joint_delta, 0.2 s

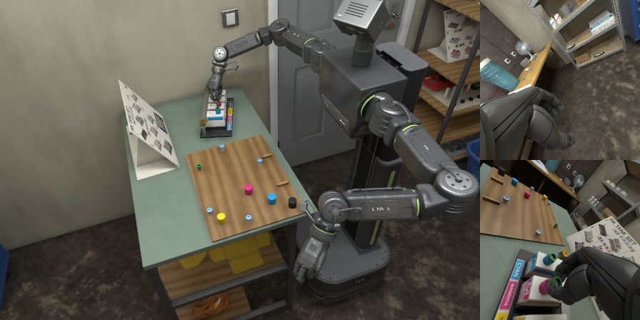R joints 88 87 -107 74 133 -57 -75, 441 -528 144, 0 0 -100, 71 71 0, 13, tips 13 25 104, 20 49 105, 5 52 105, -9 36 47, -18 35 43. L joints 99 90 -101 110 57 -68 62, 472 487 231, 0 0 -100, -82 -57 0, 39, tips 13 -13 105, 20 -65 106, 6 -65 105, -9 -34 56, -18 -33 50. Torso joints 760. Base. Camera 733 930 1127, -18 -70 -69, -95 31 -7

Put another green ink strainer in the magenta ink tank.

R484494494493522516479487t501514496i499493497m500494498r500500500l500500500 L500500500500500500500501t500500500i500500500m500499500r500500500l500500499 B500500500
